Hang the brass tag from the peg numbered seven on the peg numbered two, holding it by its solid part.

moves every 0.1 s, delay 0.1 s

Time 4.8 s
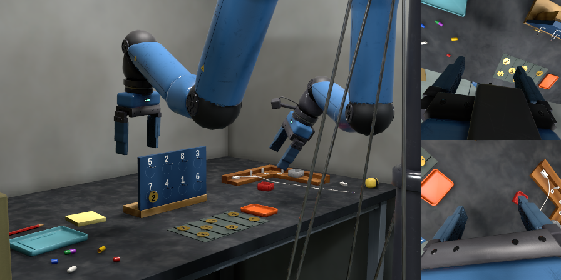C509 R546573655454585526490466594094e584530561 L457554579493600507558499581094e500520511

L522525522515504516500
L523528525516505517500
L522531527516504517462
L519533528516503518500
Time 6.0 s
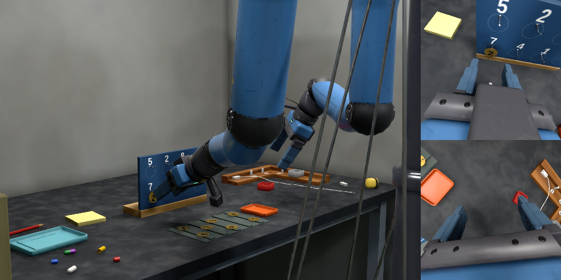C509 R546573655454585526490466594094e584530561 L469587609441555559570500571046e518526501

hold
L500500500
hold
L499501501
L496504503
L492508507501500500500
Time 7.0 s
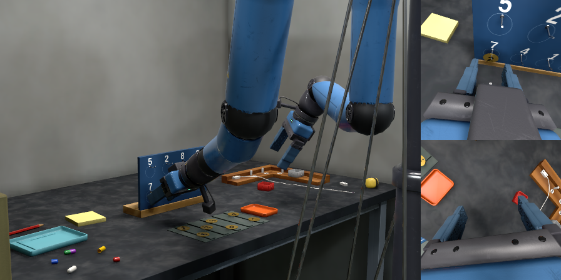C509 R546573655453585526490466594094e584530561 L464592614441554560571500571046e514522511

L495503506
L497501503
hold
hold
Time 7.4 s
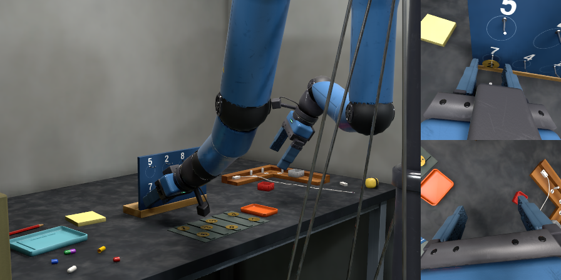C509 R546573655453585526490466594094e584530561 L462593616441554560571500571046e513521514

L500500500500500500480
hold
hold
hold
hold
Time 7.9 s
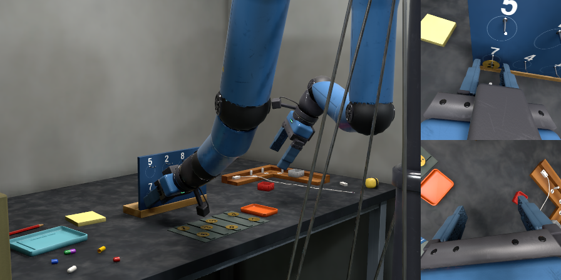C509 R546573655453585526490466594094e584530561 L462593616441554559571500571032e513521515

hold
hold
L500500500500500500496
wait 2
L500499498495499496500
L501499497491499491500
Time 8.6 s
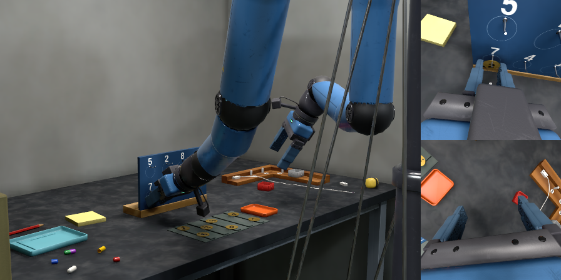C509 R546573655453585526490466594094e584530561 L462593616441554559571500571029e513521515

L502499497490500489500
L503499497490501490500
L503499497494500494500
L503499498498500498500
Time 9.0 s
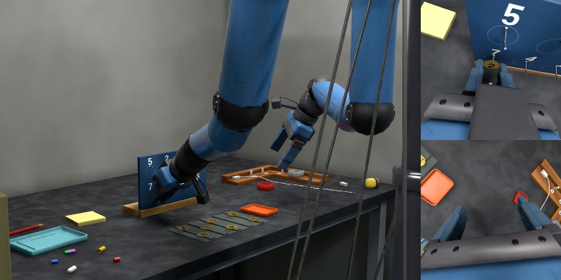C509 R546573655453585526490466594094e584530561 L463593615450571550570500571029e512521514

L503498498
L503497497
L503497496
L503496496
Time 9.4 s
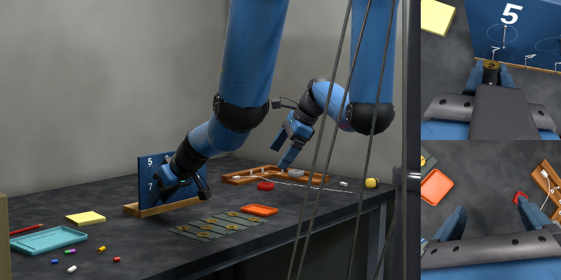C509 R546573655453585526490466594094e584530561 L464592614451572549570500571029e512521513

L504495496
L505495496
L507494496
L508491496
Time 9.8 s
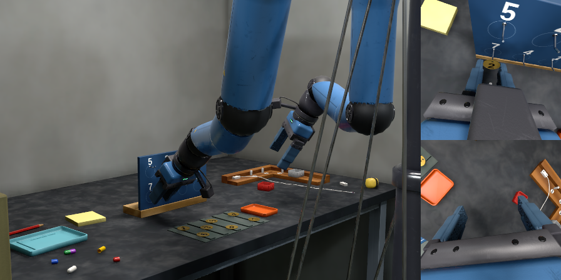C509 R546573655453585526490466594094e584530561 L466591612451572549570500571029e513523510

L511487499
L513484503
L515479509
L517477512
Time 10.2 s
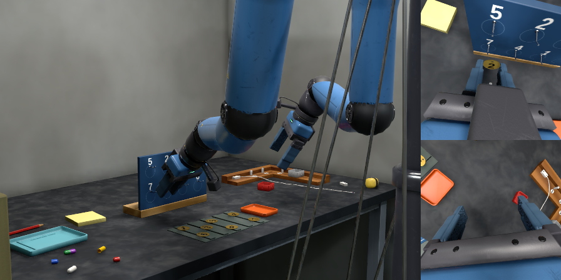C509 R546573655453585526490466594094e584530561 L471584613451572549570500571029e516524508

L514479515
L509483516
L504489515
L500494513
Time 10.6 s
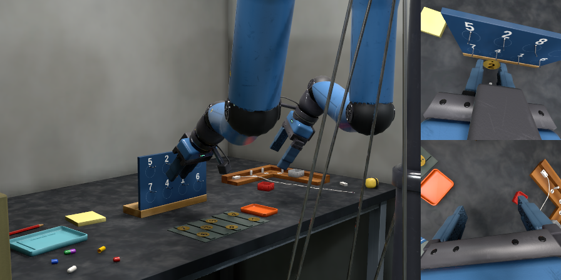C509 R546573655453585526490466594094e584530561 L476576618450572549570500571029e517523511

L498498509
L497499505
hold
hold
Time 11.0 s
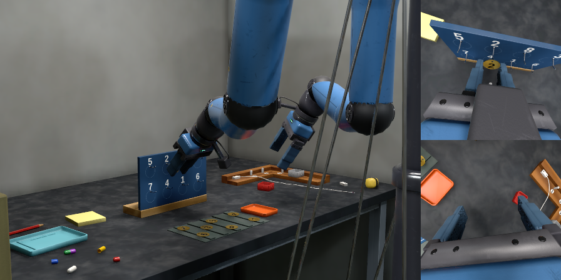C509 R546573655453585526490466594094e584530561 L476575623451572549570500571029e516521515

hold
L499500502
L498501503
L498500503
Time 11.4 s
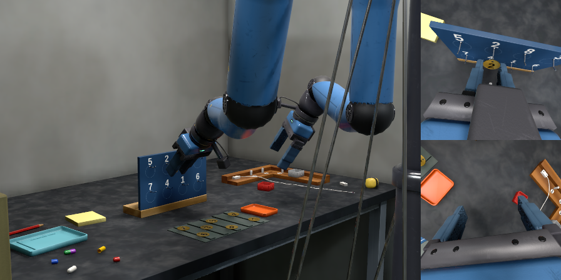C509 R546573655453585526490466594094e584530561 L475575623451572549570500571029e516520516

L498500502
L498501502
L498502502
hold
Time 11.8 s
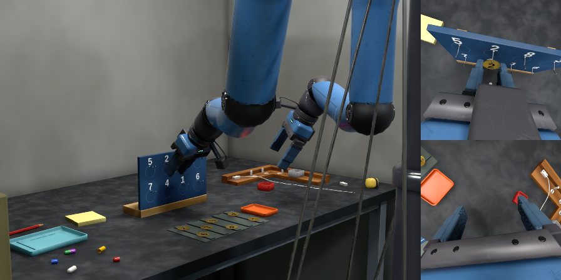C509 R546573655453585526490466594094e584530561 L474576624451572549570500571029e516520517

L499501501
L498502502
L497501502
L497500503504500504500
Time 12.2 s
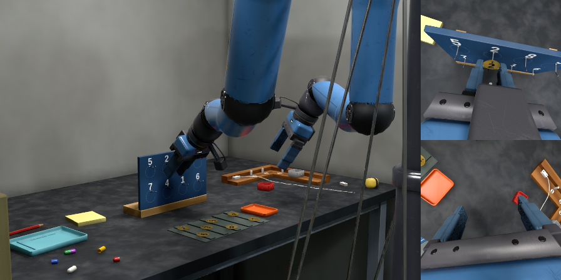C509 R546573655453585526490466594094e584530561 L473577625451572549570500571029e515519518

L497500503509500508500
L497500503511500511500
L497500503510500510500
L499501501506500506500
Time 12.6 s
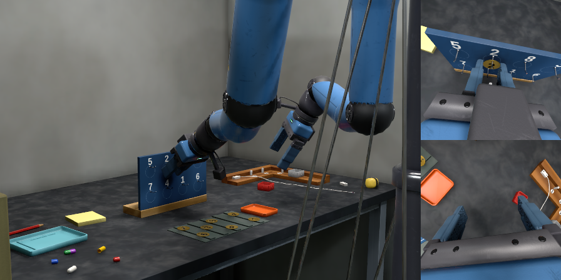C509 R546573655453585526490466594094e584530561 L472577626442559557570500571029e516520517

hold
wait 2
L500499500500500500517
hold
L500500500
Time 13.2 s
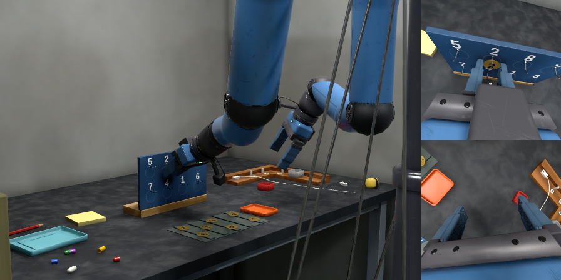C509 R546573655453585526490466594094e584530561 L472577627441554559570499571029e517520516

L500500500
hold
hold
hold
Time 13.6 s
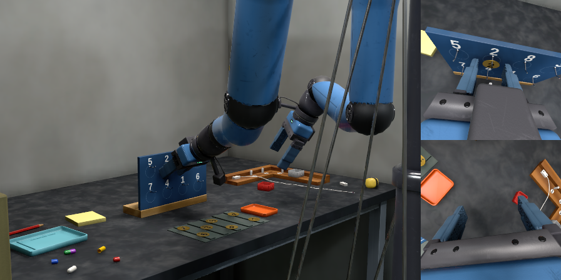C509 R546573655453585526490466594094e584530561 L472577627441554559570499571046e517520516

hold
L502499498
L505498494
L510497490
L515494485
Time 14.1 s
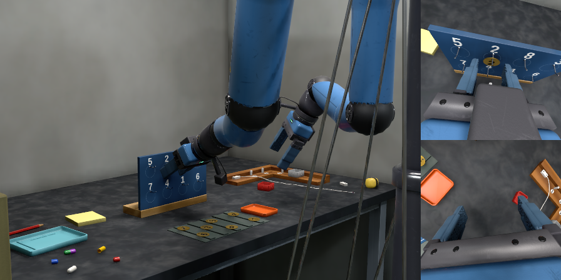C509 R546573655453585526490466594094e584530561 L474576624441555559570499571046e518522513

L520489480
L524485475
L525482474
L524480476
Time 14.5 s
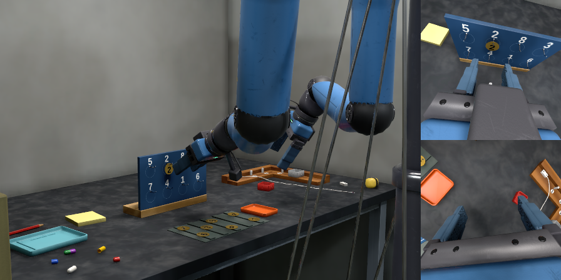C509 R546573655453585526490466594094e584530561 L483571616441555559570499571046e521525504

L520481481
L513487488
L505495495
hold
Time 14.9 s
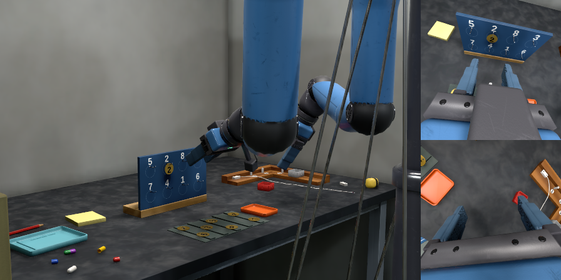C509 R546573655453585526490466594094e584530561 L490564608441555559570499571046e523528494

L500500500
hold
hold
hold
hold
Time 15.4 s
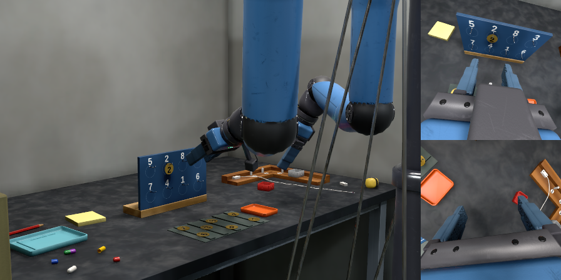C509 R546573655453585526490466594094e584530561 L490564608441555559570499571046e523528494

hold
hold
hold
hold
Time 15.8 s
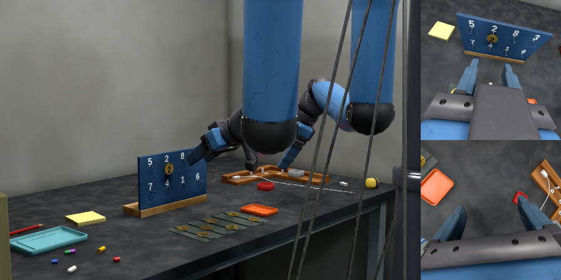C509 R546573655453585526490466594094e584530561 L490564608441555559570499571046e523528494

hold
hold
hold
hold
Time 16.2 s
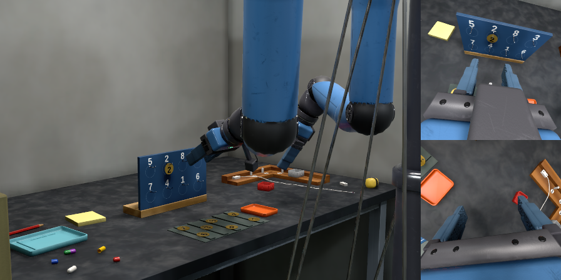C509 R546573655453585526490466594094e584530561 L490564608441555559570499571046e523528494

done
